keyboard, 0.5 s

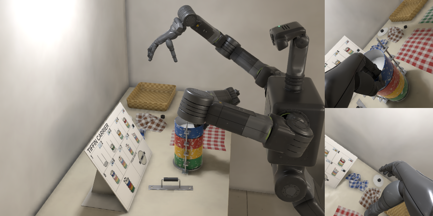R 2 499 1520, 0 100 0, -98 0 20, 96, tips 15 -12 123, 21 106 124, 4 106 125, -13 107 122, -28 104 102. L 176 747 1338, -5 99 13, 78 12 -62, 0, tips 16 -38 124, 22 -51 126, 4 -46 124, -13 -46 121, -27 -49 110. Base. Camera 954, 0 44 90, 100 0 0

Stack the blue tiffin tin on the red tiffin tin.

L> f3 thumb 4 25 15 index 3 -16 9 middle -1 -4 2 ring -1 -3 2 little 0 -2 0
